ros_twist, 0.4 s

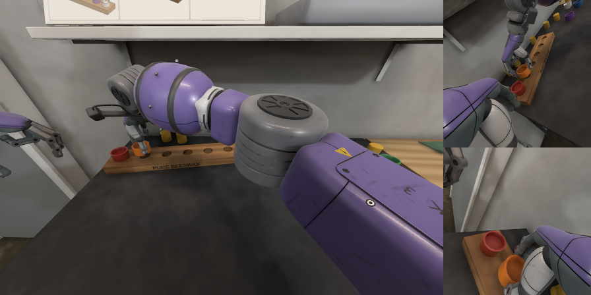R 611 256 66, 0 0 -100, 77 64 0, 42, tips 15 16 124, 24 74 126, 6 73 125, -10 42 56. L 477 425 122, -1 0 -100, -81 58 1, 67, tips 15 -6 125, 24 -87 125, 6 -88 125, -10 -40 66. Base. Head 0 35. Camera 224 0 334, 82 0 -57, 0 -100 0

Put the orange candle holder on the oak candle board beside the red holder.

right_twist: {linear: {x: 0.000, y: -0.002, z: -0.006}, angular: {x: 0.00, y: 0.00, z: 0.00}}
right_gripper: {position: 0.027}
right_thumb: {thumb_x: 0.000, thumb_y: 0.000, thumb_z: 0.000}
right_index: {index_x: 0.000, index_y: 0.000, index_z: 0.000}
right_middle: {middle_x: 0.000, middle_y: 0.000, middle_z: 0.000}
right_ring: {ring_x: 0.000, ring_y: 0.000, ring_z: 0.000}
left_twist: {linear: {x: 0.000, y: 0.000, z: 0.000}, angular: {x: 0.00, y: 0.00, z: 0.00}}
left_gripper: {position: 0.067}
left_thumb: {thumb_x: 0.000, thumb_y: 0.000, thumb_z: 0.000}
left_index: {index_x: 0.000, index_y: 0.000, index_z: 0.000}
left_middle: {middle_x: 0.000, middle_y: 0.000, middle_z: 0.000}
left_ring: {ring_x: 0.000, ring_y: 0.000, ring_z: 0.000}
cmd_vel: {linear: {x: 0.000, y: 0.000}, angular: {z: 0.000}}
head: {pan: 0.00, tilt: 0.00}
